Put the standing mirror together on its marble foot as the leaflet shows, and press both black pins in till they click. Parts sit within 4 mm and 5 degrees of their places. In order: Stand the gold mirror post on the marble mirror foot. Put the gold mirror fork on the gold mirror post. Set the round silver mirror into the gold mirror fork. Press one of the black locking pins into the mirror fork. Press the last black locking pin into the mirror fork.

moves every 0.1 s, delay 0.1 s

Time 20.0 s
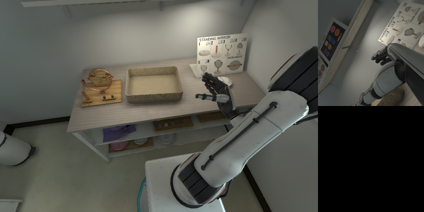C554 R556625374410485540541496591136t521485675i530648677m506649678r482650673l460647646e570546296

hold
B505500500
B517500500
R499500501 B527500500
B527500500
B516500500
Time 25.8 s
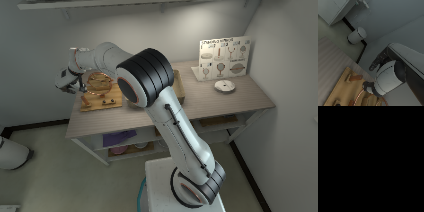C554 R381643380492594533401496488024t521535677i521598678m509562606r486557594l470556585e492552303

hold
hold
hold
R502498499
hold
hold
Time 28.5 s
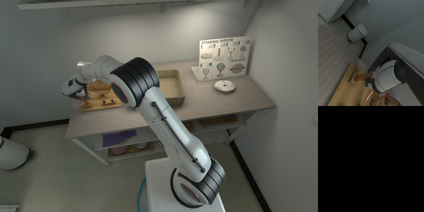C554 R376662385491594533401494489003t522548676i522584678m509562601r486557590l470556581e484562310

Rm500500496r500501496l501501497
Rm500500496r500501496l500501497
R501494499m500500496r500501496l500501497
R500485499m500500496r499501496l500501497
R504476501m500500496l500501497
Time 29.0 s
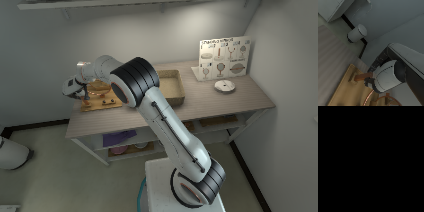C554 R376662385491594533401494489004t522548676i523584678m509563594r486558583l470558575e484561310

R510472502m500501496r499502498
R522471505499501499500
R534472509498504499500
R544473513498507498500r500502499
R548478513498510498500
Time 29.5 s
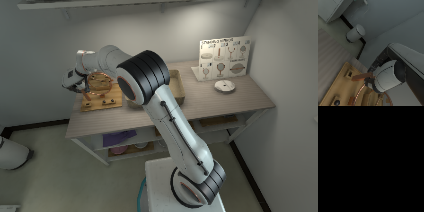C554 R385648388492594533401495492004t522548676i523584678m509564589r485560580l469559573e492554307

R550480513497513497500
R549483513497514496500
R550484514497515496500
R550485514497516496500
R551485514498517496500
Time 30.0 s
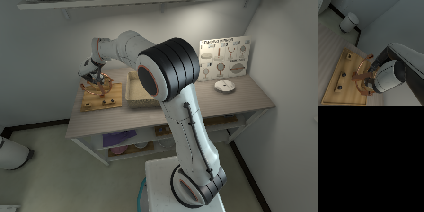C554 R408639395501596530401497512004t522548676i523584678m509564589r486561580l469559572e505545301

R551487513498518495500
R551488513498519495500
R552488514498520495500
R551488514498520494500
R552489514499521494500
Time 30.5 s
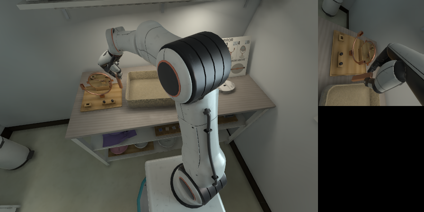C554 R436632402515596522410504544004t522548676i523584678m509564589r486561580l469559572e514540296

R552490513500522494500
R552491512500522494500
R553491513500523494500
R553492513500523495500
R553494512500523495500
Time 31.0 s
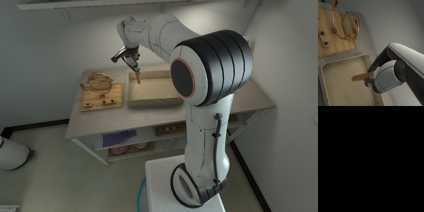C554 R467627410529595509439511578004t522548676i523584678m509564589r486561580l469559572e519538293

R553495511501523494500
R553495511501523494500
R554496511501524494500
R542498508501518495500
R521499503501509497500t502517495
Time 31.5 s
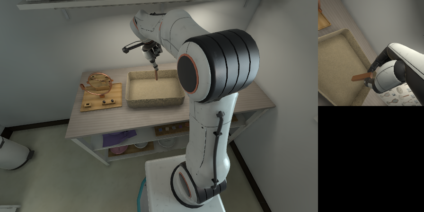C554 R496624416536593495479513597004t522548676i523584678m509564589r486561580l469559572e522538295

hold
R499499499500500498500
hold
hold
R524499503501510498500
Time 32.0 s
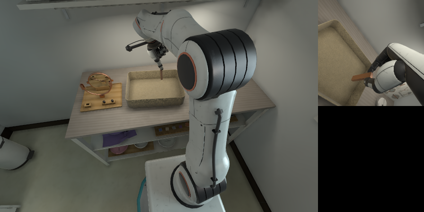C554 R501624417538592492487513598004t522548676i523584678m509564589r486561580l469559572e522538296

R547500507502520497500
R555502509502523497500
R556503508502524497500
R556503508502524496500
R556505507502523496500
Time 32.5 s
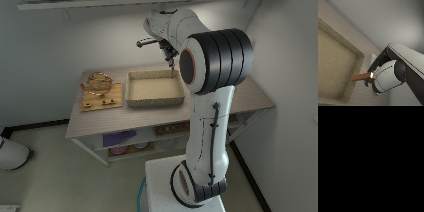C554 R519625419537591484515511598004t522548676i523584678m509564589r486561580l469559572e523540301

R556506507503523496500
R556507507503523496500
R555507507503522497500
R555508507503521497500
R556509506503520497500
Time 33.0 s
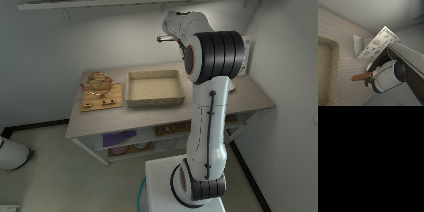C554 R552628424530591472559505580004t522548676i523584678m509564589r486561580l469559572e528546312

R555510506502520497500
R555510507503520498500
R555510507503518498500
R554511506503517498500
R555512507503517498500
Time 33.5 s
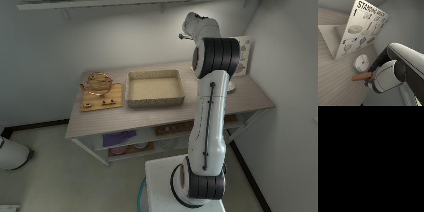C554 R581633428521592467585500553004t522548676i523584678m509564589r486561580l469559572e536556326

R553513507503515498500
R553513506503514498500
R552514506503513498500
R550516506502511499500
R547520506502507499500
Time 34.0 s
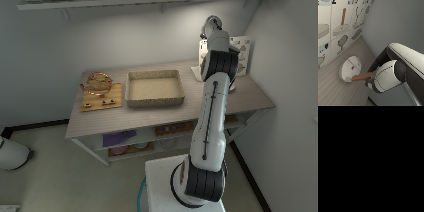C554 R607640431513594467596497528004t522548676i523584678m509564589r486561580l469559572e548574339

R540522504502503499500
R525520502
R511517501
R502510501
R500503500
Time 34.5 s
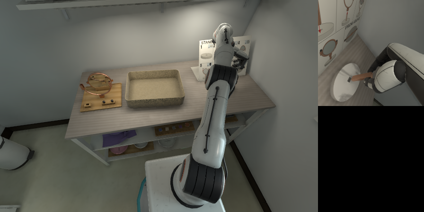C554 R627652434510594468598496518004t522548676i523584678m509564589r486561580l469559572e557590345

R499500500
hold
hold
hold
hold
R499498499
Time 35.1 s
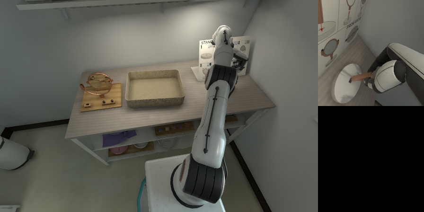C554 R628654435511594468598495519004t522548676i523584678m509564589r486561580l469559572e557590345

R498498498
R497498498
hold
hold
hold
R498502497500499500500
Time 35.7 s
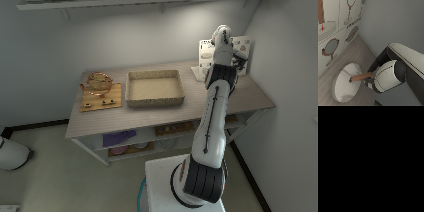C554 R627653434511594469598495519004t522548676i523584678m509564589r486561580l469559572e557589345

R497506495501498499500
hold
R499500498
hold
R499499499
hold
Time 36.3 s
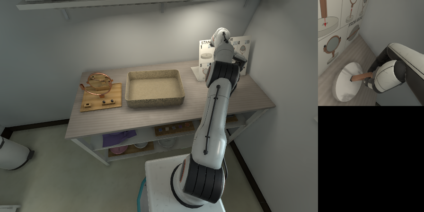C554 R626656434512594469598494521004t522548676i523584678m509564589r486561580l469559572e556585344

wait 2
R499499499
R499500499500499499500
R499502499
R499503498
R500504498
R500504499
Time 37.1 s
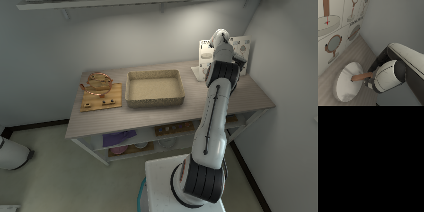C554 R626657433513594469597494522004t522548676i523584678m509564589r486561580l469559572e556585343

R499504499
R499504499
R500503499
R500504499
R500504499
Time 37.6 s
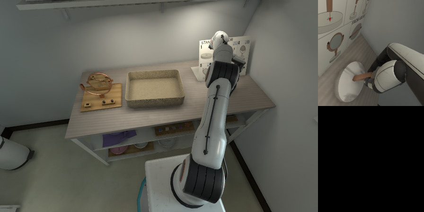C554 R626660434513594469597494522004t522548676i523584678m509564589r486561580l469559572e556586344

R499504499
R499504499
R499504499
R499499499
hold
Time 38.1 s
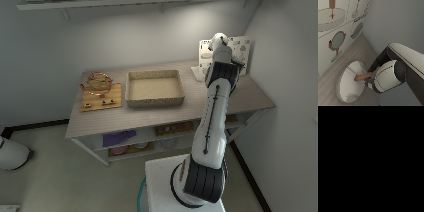C554 R626662434513594470597493522004t522548676i523584678m509564589r486561580l469559572e556586344

R500499499
hold
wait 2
Rt502516495i502485495
R500498498t501507498i501493498
Rt500499500i500501500
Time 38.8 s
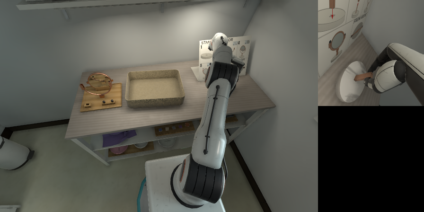C554 R626662434513594469597494522004t522548676i523584678m509564589r486561580l469559572e556586344

R500496499t500499500
R499488500t500499500i500501500
R498479499t500498500i500502500
R491473499t500496500i499504500
R481473500t500491500i499510500m500499507r500497504l500500504
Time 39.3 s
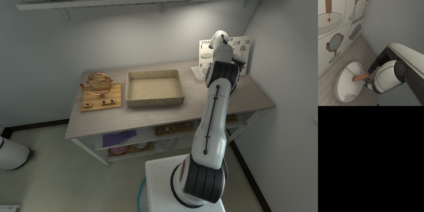C554 R626657434513594469597493522008t522546676i522586678m509564589r486561580l469559572e556585343

R466476500500499500500t500491500i499510500m500499506r500495506l500498504
R454478499500497500500m499499511r500498508l501497508
R447480499500495500500i500503500m499501506r500499505l501499505
R446483499499495500500m500502505r500499504l500500504
R446486499499494501500m500500503r500500503l500500502
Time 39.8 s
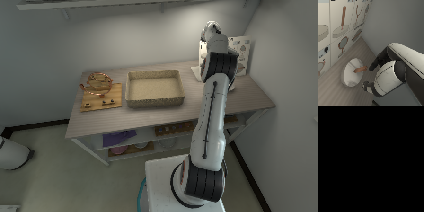C554 R610646434514595471597493525023t522536676i521598678m509562599r486557587l469556579e547572339

R445487499500493501500t500499500m500500503r500500503l500500502
R445487498500493501500r500500503l501500502
R446489498499492501500m500500502r500500503
R445490498499491501500l501499501
R444490498500491501500m500499502l500499501
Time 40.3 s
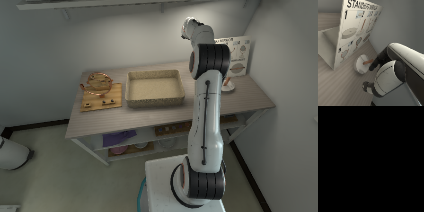C554 R578639434518595473592493539024t522535676i522599678m509563604r486556593l470557583e534562332

R445490497500491501500l500499501
R446492496500491501500
R445493496500490502500
R445493496500489502500
R445494495500489501500
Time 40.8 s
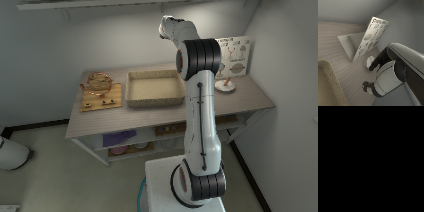C554 R550635433522595477585493553024t522535676i522599678m509562605r486557594l469555585e523556325

R445495494501488501500
R445496493501488502500
R450496493500489502500
R470498496500493502500
R490499498
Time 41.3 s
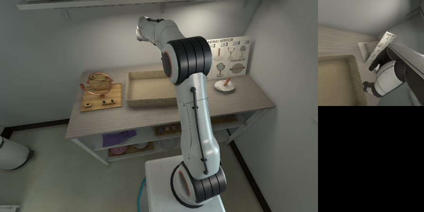C554 R518632430526595484569493572024t522535676i522599678m509562605r486557594l469555585e515552318

hold
hold
hold
R501499499500500500500
R503500500
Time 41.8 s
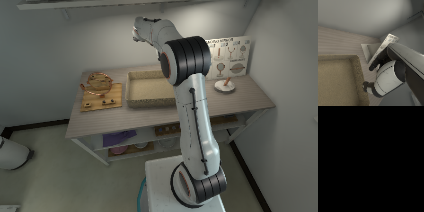C554 R515632430525596484568494573024t522535676i522598678m509562605r486557594l469555585e514551318

hold
hold
hold
R478499495500495500500
R454499492501489501500
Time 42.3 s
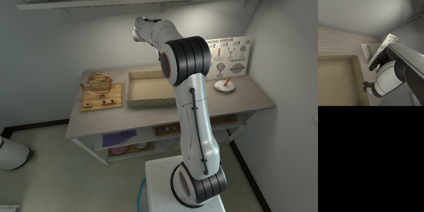C554 R515632430525595484567494574024t522535676i522599678m509562605r486557594l469555585e514552318

R444499490501487501500
R446500490501487501500
R446501489501487501500
R447502489500487502500
R447503489500487502500
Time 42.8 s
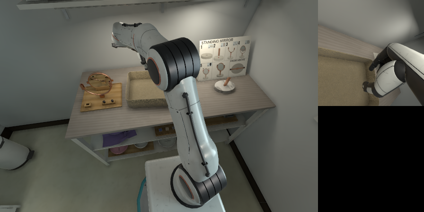C554 R485633425528596492547494588024t522535676i522599678m509562605r486557594l469555585e507550313

R447503488500487502500
R447503487500487502500
R447504487501487503500
R448505488501488503500
R448506487500488502500
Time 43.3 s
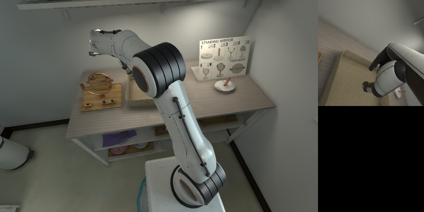C554 R458635420527596498527494596024t522535676i522599678m509562605r486557594l469555585e499552309

R448507487500488502500
R448508487500489503500
R448509487500490503500
R449511487500490502500
R449514487500490502500
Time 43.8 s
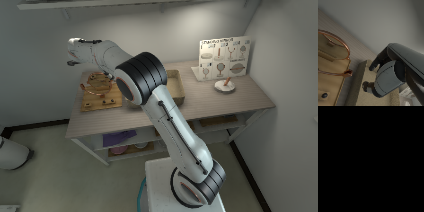C554 R426640413525597504504495600024t522535676i522599678m509562605r486557594l469555585e489557308

R451517488500491502500
R453523488500492502500
R456529489500494502500
R467535491500496502500
R478538494501498502500
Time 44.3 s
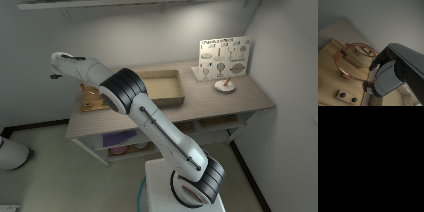C554 R402651407524597507491496599024t522535676i522599678m509562605r486557594l469555585e476569309

R490532497501499502500
R497524498
R501511500
R502504500
hold
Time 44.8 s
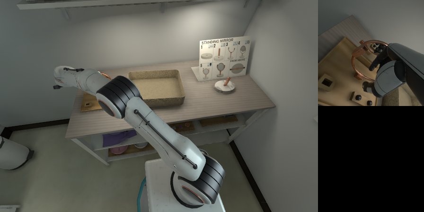C554 R395666405522597507489495599024t522535676i522599678m509562605r486557594l469555585e471577311

hold
R499505503
R497511506
R497515505500499500500
R498514503500499501500t500502500i500497500
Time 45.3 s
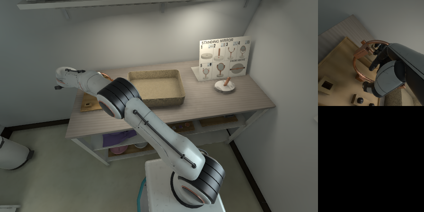C554 R394670407522597507488495599024t522535676i522599678m509562605r486557594l469555585e470579312

R500514501t500504500i500494500
R501514500
R501513500t500504500i500494499
R501511499t500503500i500494500
R501507499t500503500
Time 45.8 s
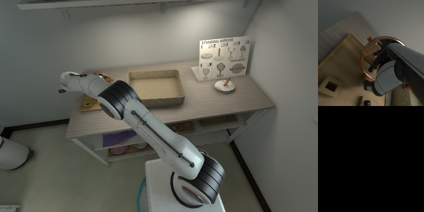C554 R394677408521597507488495599017t522539676i522592678m509562605r486557594l469555585e468584313

Rt499504500i500496500
Ri500494500
Rt499504500i500494500
Rt500504500i500494500
Rt500501500i500498499
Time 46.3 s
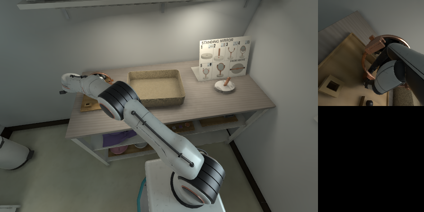C554 R393679408521597507488495599007t521544677i522584679m509562606r486557594l469555585e468584314

Rt501507498i501492497m500500498r500501498l501500498
Rt501513496i502486495m500499495r500500496l501501496
Rt502518495i503483494r500500496
Rm500500495r500500496l501501496
Ri503483494m500500495r500500496l501501497
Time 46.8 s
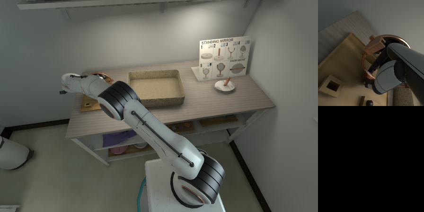C554 R394679408521597507488495599005t521545676i523582678m509561601r486557590l470556581e468584314

Rr500500496l501501497
Rm500500496r500501496l500501497
Rm500500496r500501496l500501497
hold
Rm500500496r499501496l500501497
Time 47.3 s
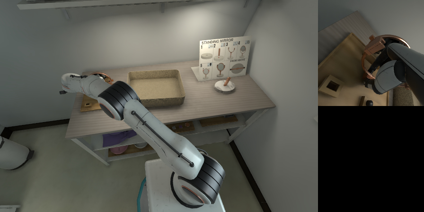C554 R394679408521597507488495599005t521545676i523582678m509562594r486558584l470558575e468584314

hold
Rm500501497r499502498l500501498
R501493499
R501484499m500502498r500502499l500500499
R504476499500500499500
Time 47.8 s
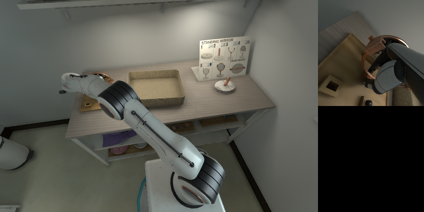C554 R394678408521597508488495599006t521545676i523582678m509563590r486559580l469559573e468584313

R510471499
R522468499499499500500
R535467499
R545468499498499500500
R548472498498498500500
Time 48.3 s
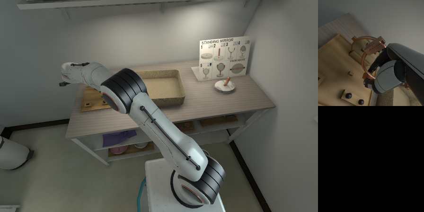C554 R405662408521597507486496599006t521545676i523582678m509564589r486560580l469559572e476571311

R551475499498497500500
R551477499497498500500
R551479500497498500500
R551480501497498500500
R553482502497498500500
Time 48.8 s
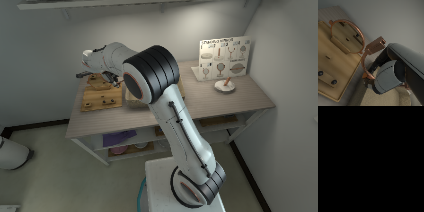C554 R432651408520598505481499598006t521545676i523582678m509564589r486560580l469559572e495551305

R554483502497498500500
R554485502496498500500
R553487504497498500500
R555489505497498500500
R554492505497499500500
